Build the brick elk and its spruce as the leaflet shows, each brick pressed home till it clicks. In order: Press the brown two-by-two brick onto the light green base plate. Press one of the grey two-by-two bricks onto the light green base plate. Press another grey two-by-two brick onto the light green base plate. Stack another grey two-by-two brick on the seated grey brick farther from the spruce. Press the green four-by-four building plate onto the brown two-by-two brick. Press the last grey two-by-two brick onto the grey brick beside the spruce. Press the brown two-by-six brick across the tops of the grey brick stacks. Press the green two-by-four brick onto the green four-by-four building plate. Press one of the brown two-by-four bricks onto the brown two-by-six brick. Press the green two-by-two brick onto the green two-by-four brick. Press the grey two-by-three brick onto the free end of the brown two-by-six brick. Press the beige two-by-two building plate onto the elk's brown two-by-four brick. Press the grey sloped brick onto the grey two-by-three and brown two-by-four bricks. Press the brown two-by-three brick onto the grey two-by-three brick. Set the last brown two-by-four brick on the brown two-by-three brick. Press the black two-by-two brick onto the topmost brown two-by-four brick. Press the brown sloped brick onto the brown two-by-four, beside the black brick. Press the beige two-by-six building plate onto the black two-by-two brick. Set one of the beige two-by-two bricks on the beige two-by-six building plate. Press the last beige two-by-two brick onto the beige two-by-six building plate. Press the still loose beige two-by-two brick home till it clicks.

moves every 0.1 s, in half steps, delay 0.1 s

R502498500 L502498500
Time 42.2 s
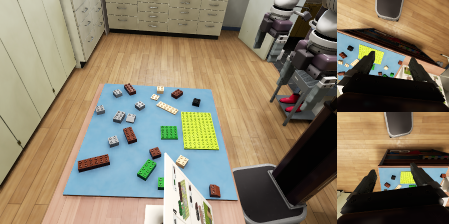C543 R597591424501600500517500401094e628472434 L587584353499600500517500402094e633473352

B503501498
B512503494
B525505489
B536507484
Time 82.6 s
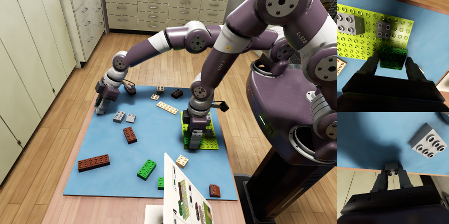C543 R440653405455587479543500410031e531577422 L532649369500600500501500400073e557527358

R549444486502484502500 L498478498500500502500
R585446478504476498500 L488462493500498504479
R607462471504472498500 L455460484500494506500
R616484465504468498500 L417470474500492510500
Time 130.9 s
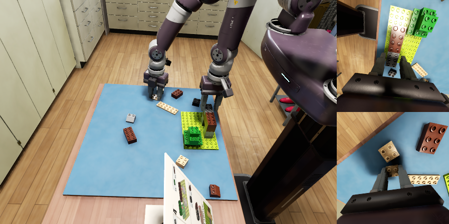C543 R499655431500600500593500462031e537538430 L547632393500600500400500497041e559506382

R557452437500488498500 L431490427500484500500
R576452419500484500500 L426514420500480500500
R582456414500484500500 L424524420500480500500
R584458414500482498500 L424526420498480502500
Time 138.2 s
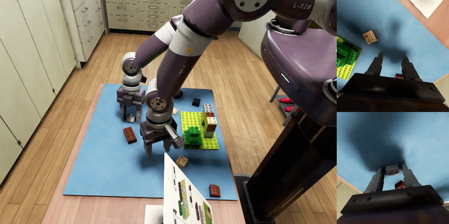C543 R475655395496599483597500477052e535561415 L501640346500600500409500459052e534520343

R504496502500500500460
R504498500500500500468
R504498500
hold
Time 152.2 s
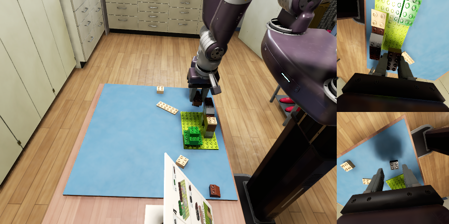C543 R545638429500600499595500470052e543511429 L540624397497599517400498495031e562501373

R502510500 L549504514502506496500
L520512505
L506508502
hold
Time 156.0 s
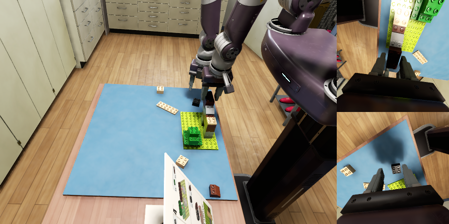C543 R544640430500600500595500469052e543513428 L548623399501598517400502498041e564499373

R502514466 L511466432496468458511
R501510472 L508496412490462463500
R501504482 L505520402479456475500
L503532400468452489500
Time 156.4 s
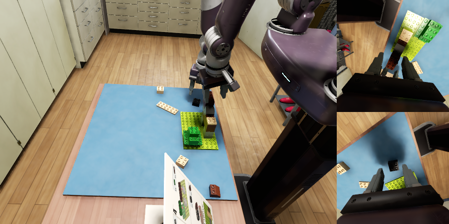C543 R544643424500600501595500468052e542516422 L549619384523596516408526473052e554498363

L503536402462452498500
L502536406462452502500
L500534406468450508500
L496536406475448515500
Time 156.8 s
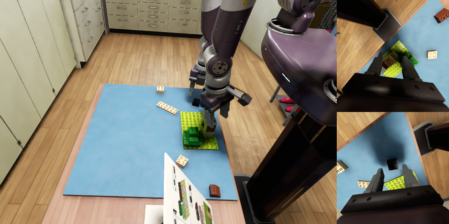C543 R545643424500600500595500468052e542516422 L549627363522598500425517436052e547502358

L494536410487446519500
L496536412499446526500
L496538410503448530500
L496538414507448530500
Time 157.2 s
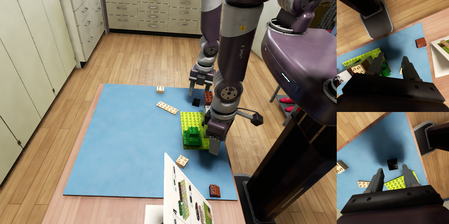C543 R544643423500600500595500468052e542516422 L548635343507600500455503411052e542508340

L492534410505450530500
L496532414503458526500
Re502500500 L497524432499468518500e500538418
L498514458497482512500
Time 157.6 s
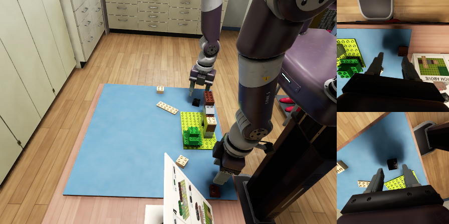C543 R544643423500600500595500468052e542516422 L546642324487599503487502401052e541517318

L499508480498492506500
R502500502 L502502494
hold
hold
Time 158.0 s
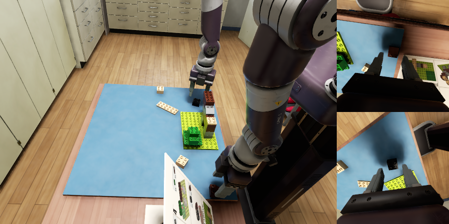C543 R544643423500600500595500468052e542516422 L546643320483599502493500400052e541518315

hold
hold
hold
R502498502 L500500502
hold
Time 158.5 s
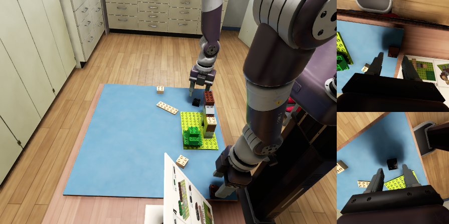C543 R544643423500600501595500468052e543516422 L546644320483599501493500400052e541519315

R502500502 L502498502
hold
hold
R502516502
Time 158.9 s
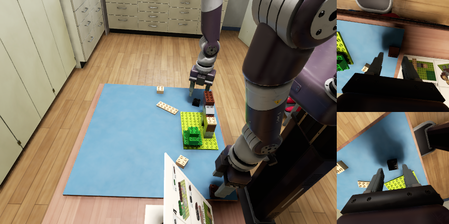C543 R544643423500600501595500468052e542516423 L546644321483599501493500400052e541519315

R502532504500498500500
R504538504
R502534502
R502524500
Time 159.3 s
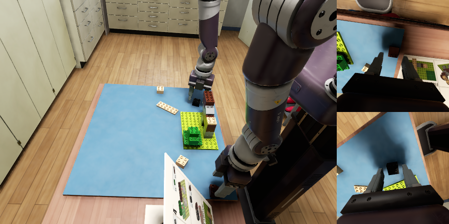C543 R544651424500600501595500469052e540524423 L546644321483599501493500400052e541519315

R502514500
R502506500
hold
hold
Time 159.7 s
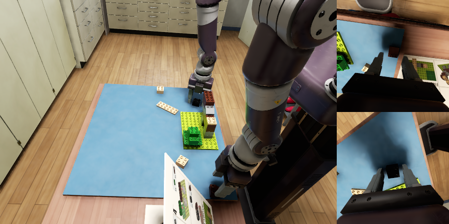C543 R545653424500600501595500469052e540526423 L546644321483599501493500400052e541519315

R502498502498500500460
R502498502498500500460
R502500502500500500463
R502500500
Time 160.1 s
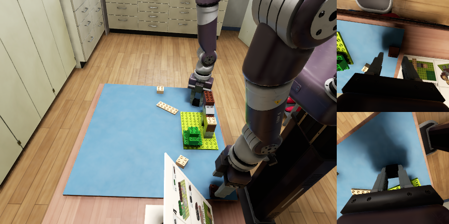C543 R545653424500600500595500469030e540526423 L546644321483599501493500400052e541519315

hold
hold
R502478500500504500500
R502450500500510500500
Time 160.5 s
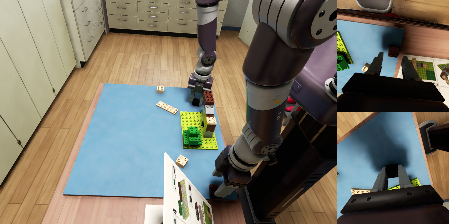C543 R544651424500600500595500468030e540524423 L546644321483599501493500400052e541519315

R504420500500518500500
R504396498500526500500
R504384494500532500500
R504382492500534498500
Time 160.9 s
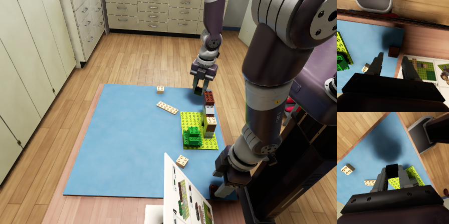C543 R545631423499600500587501451030e548503423 L546644321483599501493500400052e541519315

R507384488500536498500
R507384484500538498500
R507386478500540498500
R507388472500542498500
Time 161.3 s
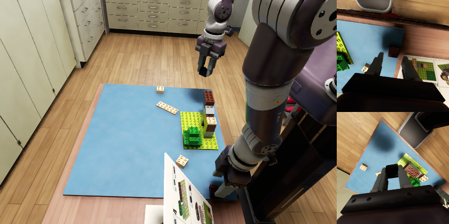C543 R545605420499600500570501429030e565480422 L546644321483599501493500400052e541519315

R510392460500542500500
R512400449500542500500
R517430433498540498500
R518468423498540498500
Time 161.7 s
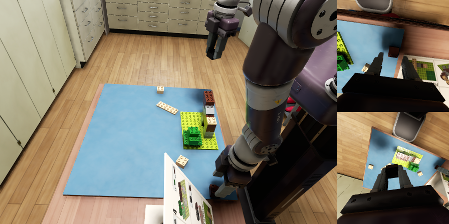C543 R548585408499600501545501410030e583469420 L546644321483599501493500400052e541519315

R511530434498540498500
R506586456496538500500
R503612476496536502500
R505612488496532502500
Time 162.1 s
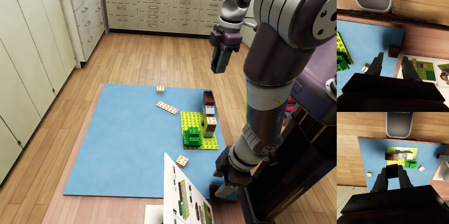C543 R549600398500600501517501401030e572478410 L546644320483599501493500400052e541519315

R504600496498526502500
R504582500498522502500
R504556500498514500500
R504530500
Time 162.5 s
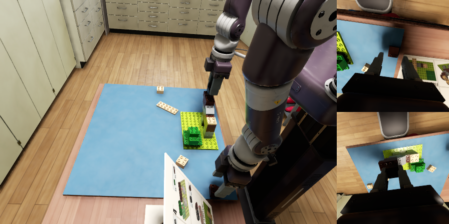C543 R550617398500600500502500400030e562489404 L546644320483599501493500400052e541519315

R502512500
hold
hold
hold
R502504502 L502516500500498500500
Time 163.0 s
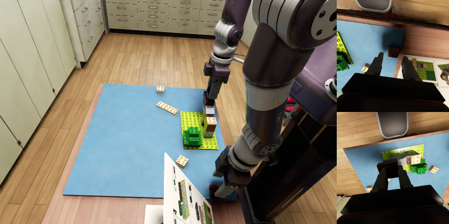C543 R549620397500600500501500400030e560493402 L546644320483599501493500400052e541519315

R500508502 L500534498
R498508502 L502538500
R500504500 L502534500
R502504500 L502524502
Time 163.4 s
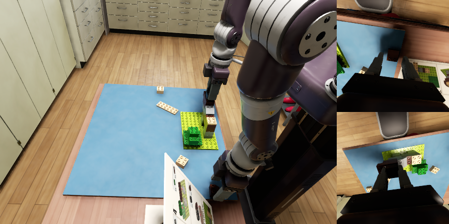C543 R549621397500600500501500400030e559495402 L545651320483599501494500400052e540527314

R504506502 L502514502500500502460
R504510502 L502504502500500502460
R504518502 L502500502500500500460
R502522502
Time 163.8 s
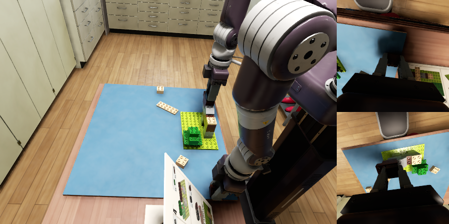C543 R549622397500600500501500400030e558496401 L546654320483598501494500400031e539529314

R502516502
R502510502
R502504502
R502502502
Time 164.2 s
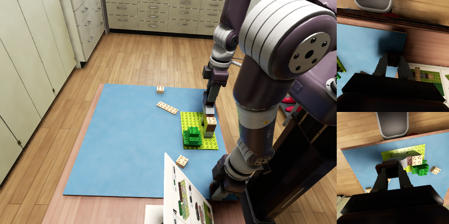C543 R549623397500600500501500400030e558496401 L546654320483598501494500400031e539529314

hold
hold
R502502502500500500510
hold
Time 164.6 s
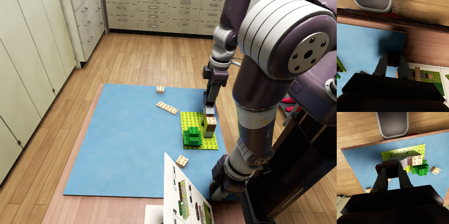C543 R549623397500600500501500400030e558496401 L546654320483598501494500400031e539529314

hold
hold
R504486502e516490507
R504464502500496500500
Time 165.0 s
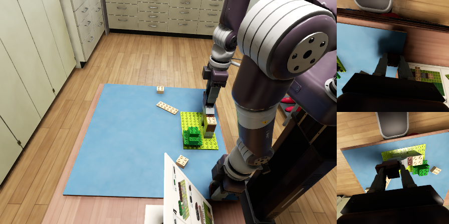C543 R549623397500600500501500400040e559496402 L545654320483599501494500400031e540529314

R505452518502480500511 L504490504500498496500
R506448544502458500500 L506476510503494488500
R507464562500446500500 L509466524505488476500
R507486568500446500500 L510462545506482462500
